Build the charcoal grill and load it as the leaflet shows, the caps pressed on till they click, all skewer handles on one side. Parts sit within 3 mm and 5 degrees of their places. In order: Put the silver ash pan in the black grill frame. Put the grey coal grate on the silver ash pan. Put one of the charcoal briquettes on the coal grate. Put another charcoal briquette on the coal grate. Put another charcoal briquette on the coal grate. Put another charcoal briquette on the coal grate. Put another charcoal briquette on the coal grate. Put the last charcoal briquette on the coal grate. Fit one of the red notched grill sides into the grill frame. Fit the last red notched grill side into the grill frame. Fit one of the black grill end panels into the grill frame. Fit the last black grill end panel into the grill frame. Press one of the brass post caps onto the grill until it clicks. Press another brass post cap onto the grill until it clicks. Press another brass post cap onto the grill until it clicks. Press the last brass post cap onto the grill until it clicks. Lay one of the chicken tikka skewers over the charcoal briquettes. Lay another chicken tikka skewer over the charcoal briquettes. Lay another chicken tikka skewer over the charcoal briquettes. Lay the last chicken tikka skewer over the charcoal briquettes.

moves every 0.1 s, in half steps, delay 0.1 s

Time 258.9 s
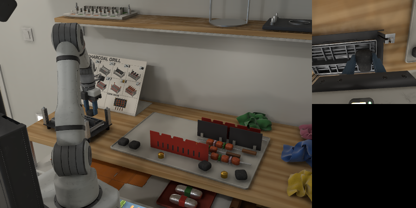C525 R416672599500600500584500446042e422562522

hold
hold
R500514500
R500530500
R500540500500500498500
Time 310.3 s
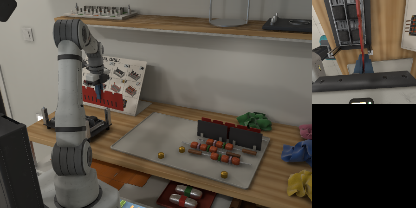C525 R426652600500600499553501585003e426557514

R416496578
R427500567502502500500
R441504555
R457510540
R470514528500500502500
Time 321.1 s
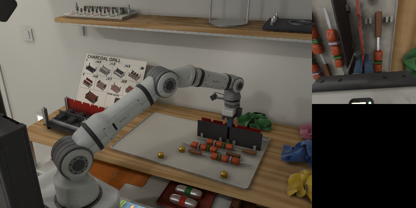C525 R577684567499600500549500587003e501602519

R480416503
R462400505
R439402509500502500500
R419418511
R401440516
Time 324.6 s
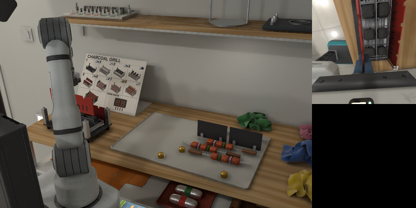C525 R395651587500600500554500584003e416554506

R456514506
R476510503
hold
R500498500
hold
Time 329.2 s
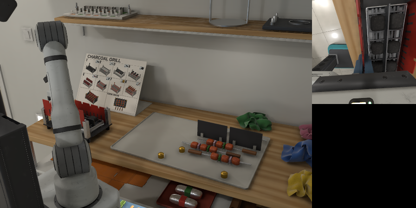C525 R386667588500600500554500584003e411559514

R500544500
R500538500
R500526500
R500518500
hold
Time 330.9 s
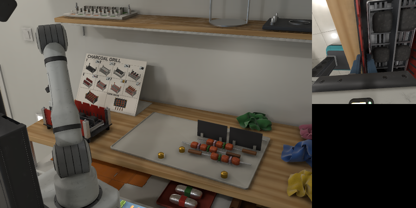C525 R386678588500600500554500584014e409562520

hold
hold
R500476500
R502450500
R508418499
R520404497500500500507
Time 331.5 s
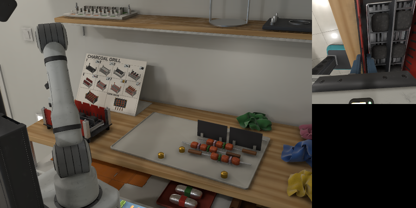C525 R386672588500600500554500584014e410560517

R550410495
R581432491
R606458489
R613478488
R617494488500498498500
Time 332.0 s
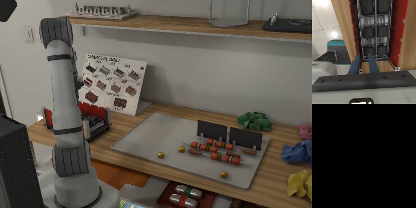C525 R403655586499600500554500584021e418554506

R619502487
R619506487
R619508487
R619508487500498500500
R619506487
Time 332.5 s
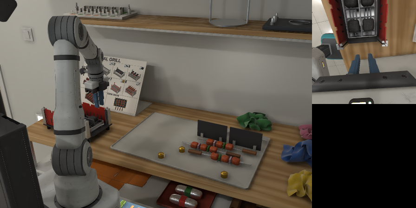C525 R432655583499600500553500585021e427552502

R617506486
R617506486
R619508487500498498500
R619508487
R619508487
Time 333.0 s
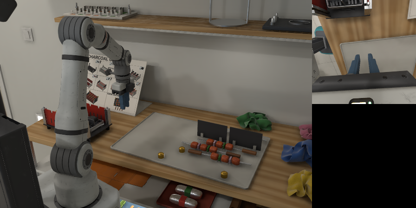C525 R462657580499600500552500586021e436553503

R619506485
R619508485500498498500
R619508485
R617508488
R617506488
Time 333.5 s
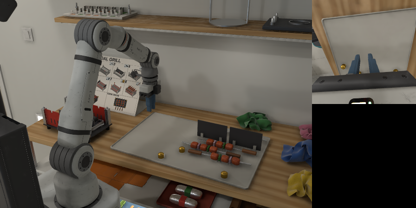C525 R491659576499600500551500586021e447556506

R617506486
R617508486500498498500
R617508486
R617508486
R617508486
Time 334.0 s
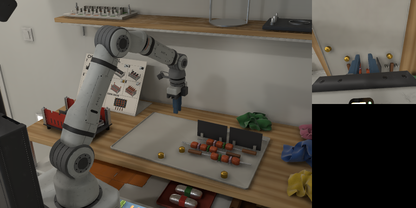C525 R521660573499600500550500587021e462563511

R617508486
R615510488
R611512486500498498500
R593516489
R571520490
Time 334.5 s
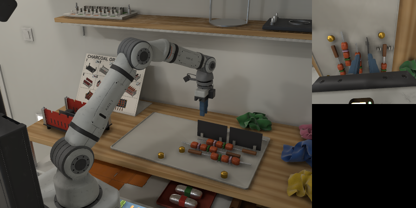C525 R550663570499600500549500587021e479575515

R542524494500500500500
R518528498
R504520499
hold
R500498500
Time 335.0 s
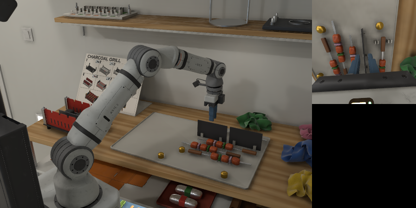C525 R557668569499600500549500587021e487582516

hold
hold
hold
R500514500
R500530500
R498546500
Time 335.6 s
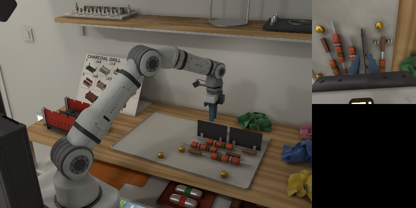C525 R557670569499600500549500587021e487582516

R498550498
R498546498
R502534500
R500520500
hold
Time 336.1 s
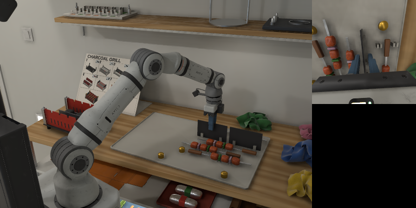C525 R557680569499600500549500587021e489585518

hold
R500498500500500500479
hold
hold
hold
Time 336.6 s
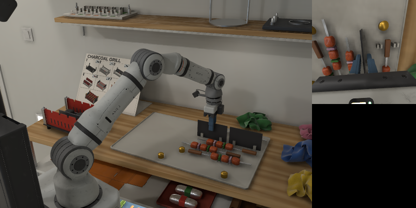C525 R557681569499600500549500587011e489586518

hold
hold
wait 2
R500476500
R496448501500502500500
R482416502500510498500
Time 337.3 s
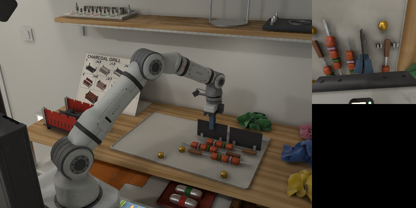C525 R557678569499600500549501587003e489585518

R462404505500520500500
R433410509500532500500
R409432511500538500500
R393456513500540500500
R385472514500542502500
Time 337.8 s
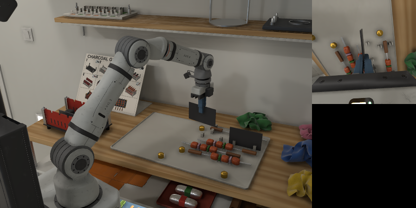C525 R542659571500600500568500573003e477573514

R383484514500542502500
R381486515500542502500
R381486515500542500500
R383486514498542500500
R383486514498540502500
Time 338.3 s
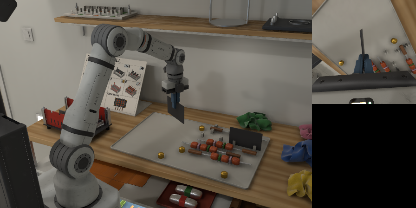C525 R513655574500600500590500544003e459561509

R383486514500540502500
R383488514500542502500
R381488515500542500500
R381488515500542500500
R383486514500542502500
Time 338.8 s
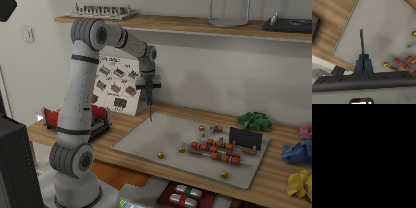C525 R483652578500600499600500509003e445555505

R383486514500542502500
R383488516500542502500
R381488517500542500500
R381488515500542502500
R381490517502540502500
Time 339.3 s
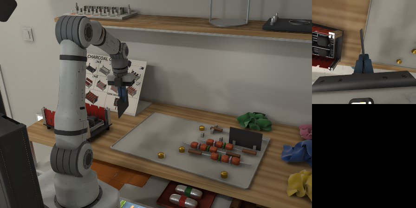C525 R454649581500600499596499472003e434552500

R385492516500538502500
R397496514500532502500
R415502512500522502500
R439510509500512502500
R456514506500506500500
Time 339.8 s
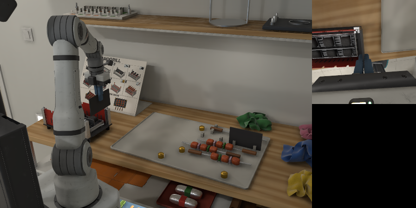C525 R429648584500600500585500448003e427552500

R478510503
R492504501
hold
hold
R500498500
hold
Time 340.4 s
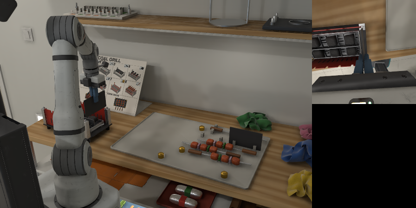C525 R425650585500600500584500447003e426552501

hold
R500502500
R500506500500502500500
R500510500
R500510500
R500510500
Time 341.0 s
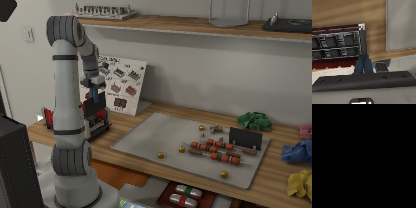C525 R425652585500600499584500446003e426552502

R500508500
R500508500
R500508500
R500510500
R500510500
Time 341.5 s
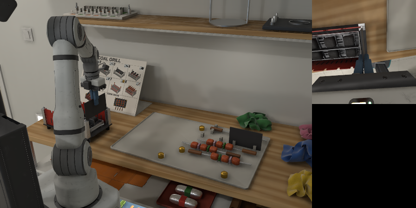C525 R425654585500600500584500446003e426553503

hold
R500502498
hold
hold
hold
R500516500
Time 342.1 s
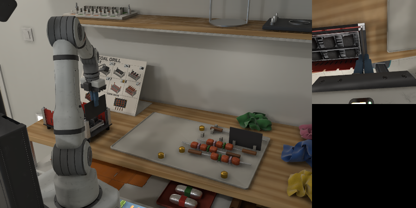C525 R425655585500600500584500446003e425553503

R500534500
R500548500
R500548502
R500550500
R500550500
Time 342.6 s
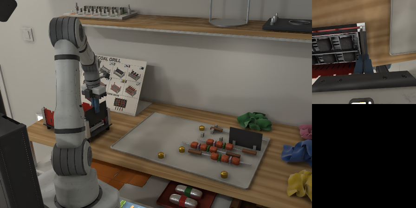C525 R425665585500600499584500446003e425554508

R500544500
R500538498
R500528498
R500518500
R498508502
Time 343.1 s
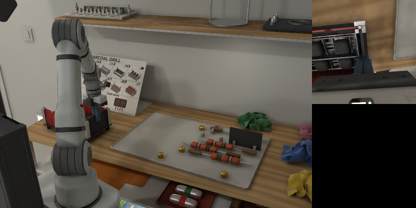C525 R425675585500600499584500446003e425557513

hold
hold
R500500500
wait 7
R500500500500500500514
R500500500500500500509
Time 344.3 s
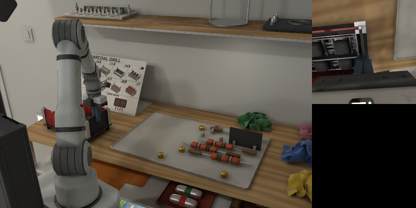C525 R425675585500600500584500446003e425557514

hold
hold
hold
hold
hold
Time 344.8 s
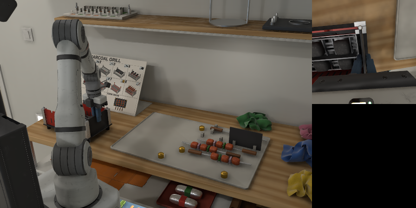C525 R425675585500600500584500446012e425557514

hold
R500478500
R502454500
R510422497500502500500
R525408492500506500509
